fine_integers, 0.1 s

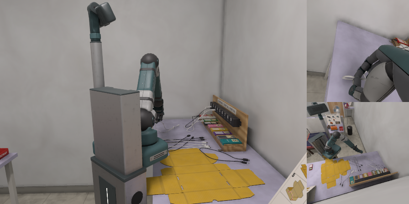R 510 351 96, -7 23 -97, 95 31 1, 0, tips 18 38 105, 20 49 107, 7 45 63. Base. Camera -574 -739 580, 68 71 -20, 72 -70 -3
50988,35126,9641,-17275,-23876,-2164,0,1786,3840,10522,1956,4922,10686,676,4527,6257,0,0,0

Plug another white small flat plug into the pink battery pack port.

49480,35155,6569,-17181,-23894,-2118,0,2056,5690,9339,2356,3274,9391,673,4503,6315,2,0,-2
